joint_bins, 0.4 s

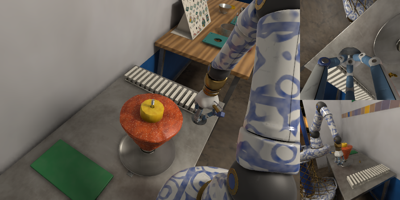R joints 63 35 0 119 0 25 -84, 241 -352 136, 0 0 -100, 93 36 0, 16, tips 0 -15 146, 14 8 146, -15 8 146. Torso joints 591. Base. Camera 182 244 767, 32 -63 -71, -85 -52 7

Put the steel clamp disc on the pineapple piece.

106 86 136 126 122 172 136 3 128 128 128 128 128 128 128 128 128 128 128 128 128
